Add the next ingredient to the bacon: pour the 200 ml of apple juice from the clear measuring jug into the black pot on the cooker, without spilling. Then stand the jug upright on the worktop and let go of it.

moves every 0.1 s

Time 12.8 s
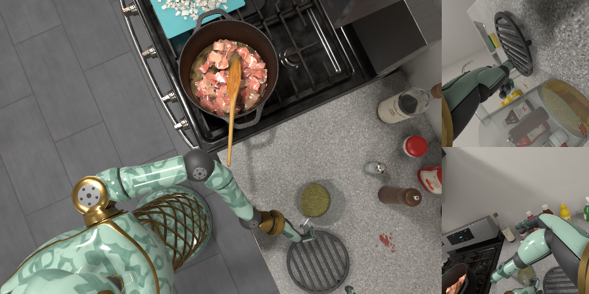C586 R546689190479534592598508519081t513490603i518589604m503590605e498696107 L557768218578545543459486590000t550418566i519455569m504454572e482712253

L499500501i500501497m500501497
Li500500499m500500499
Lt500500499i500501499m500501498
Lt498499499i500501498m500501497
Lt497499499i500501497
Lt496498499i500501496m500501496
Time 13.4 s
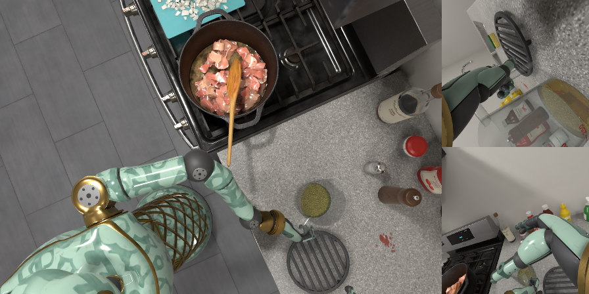C586 R546689190479534592598508519081t513490603i518589604m503590605e498695107 L557768218579544543459486590000t551418566i519456564m504455567e482712253

Lt496498500i500501495m500502495
Lt496498500i500501495m500501494
Li500501495m500501494
Li500501496m500501495
Lt498500499m500500496
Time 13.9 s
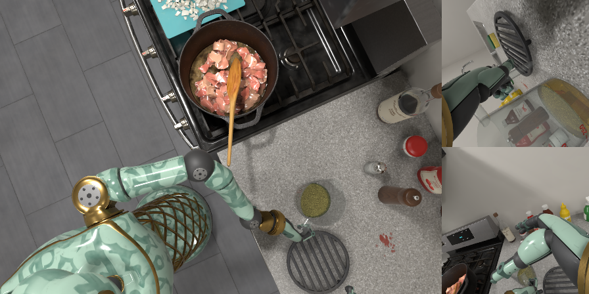C586 R546689190479534592598508519081t513490603i518589604m503590605e498696107 L557768218579544543459486590000t546416566i519458559m504457559e482712253

Lt499500499i500500497m500500497
Li500500497m500500497
Li500500497m500500497
Li500500497m500500497
Li500500497m500499497
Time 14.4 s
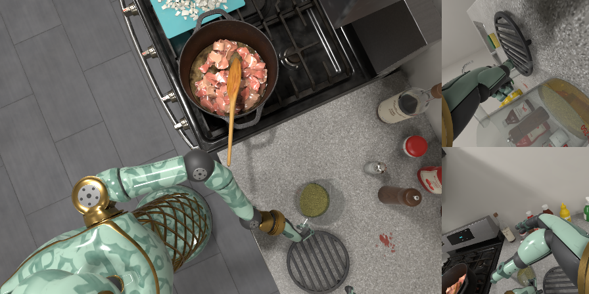C586 R546689190479534592598508519081t513490603i518589604m503590605e498695107 L557768218579544543459486590000t545416565i519459557m504457555e482712253

Li500500497m500499497
Li500500497m500499496
Li501500497
Lt501500501m500500498
Lt504501501i500500496m500499496
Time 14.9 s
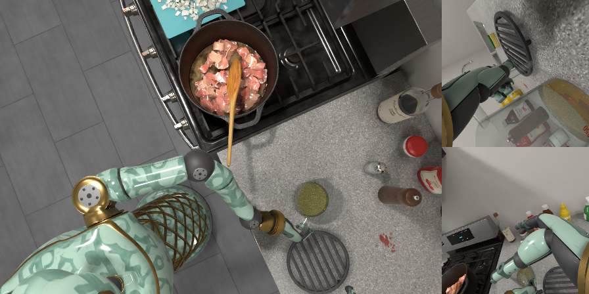C586 R546689190479534592598508519081t513490603i518589604m503590605e498695107 L557768218579544543459486590000t547416566i519460556m504459552e482712253

Lt506502501
Lt506503501m500499496
Li500500496m500499496
hold
Lm500499496
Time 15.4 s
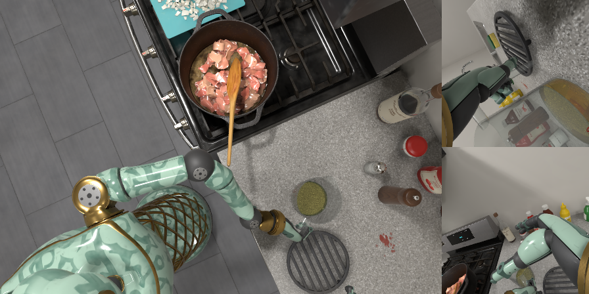C586 R546689190479534592598508519081t513490603i518589604m503590605e498696107 L557768218579545543459486590000t553419566i519461554m504460550e482712253

hold
L497495501i500500496
L496490501m500499496
L494483499i500499497m500499498
L492478498i500499497m500498497
